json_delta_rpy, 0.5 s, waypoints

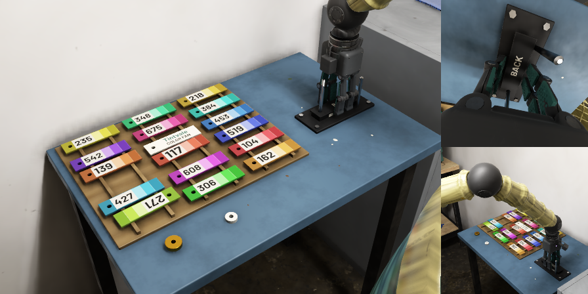R 645 -695 817, 0 0 -100, -98 21 1, 43. Base. Camera 133 187 1500, 55 -53 -64, -71 -70 -3

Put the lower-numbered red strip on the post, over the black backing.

{"arm": {"position": {"x": 2.1, "y": 7.0, "z": 89.4}, "rotation": {"roll": 0.0, "pitch": 0.0, "yaw": -0.1}}}
